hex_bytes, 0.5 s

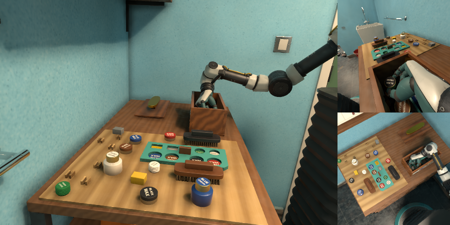R 208 332 934, 42 75 -52, -78 1 -62, 18, tips 16 24 124, 15 68 125, 7 45 63, -10 43 56, -22 42 51. Base. Camera 395, 2 32 95, 100 -5 0

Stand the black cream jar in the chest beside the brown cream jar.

7FB80580E800800800F8C7E9806802800800800800800800800800800800800800800800800
